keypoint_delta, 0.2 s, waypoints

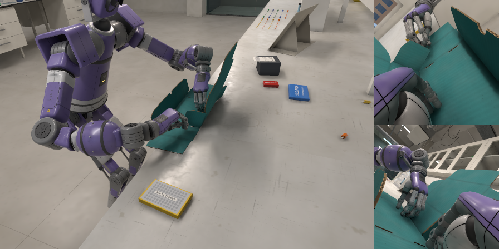R -39 543 816, 51 72 47, 52 -70 50, 0, tips 13 54 117, 22 44 123, 2 49 124, -13 51 122. L 48 561 1014, 10 99 -3, 19 1 98, 40, tips 15 -19 125, 21 -74 126, 4 -74 125, -12 -75 122. Base. Camera 1479, -1 55 83, 100 2 0

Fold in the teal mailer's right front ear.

R452499479503501494503501494t501495502i501502502m501499500r500500500 L501513501495500485501501515t503496500i500501501m500500500r500499500
